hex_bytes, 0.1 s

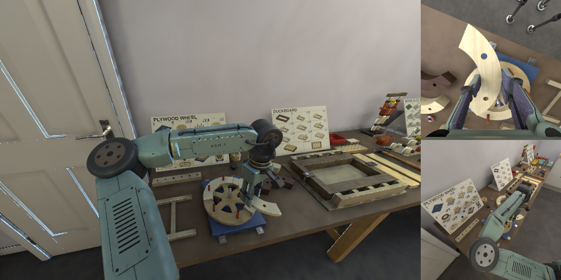R 146 417 335, 1 100 0, -84 0 -54, 40. Base. Camera 534, 0 49 87, 100 0 0

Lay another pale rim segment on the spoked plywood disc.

7798DE80A7F17F560EBF9800800800
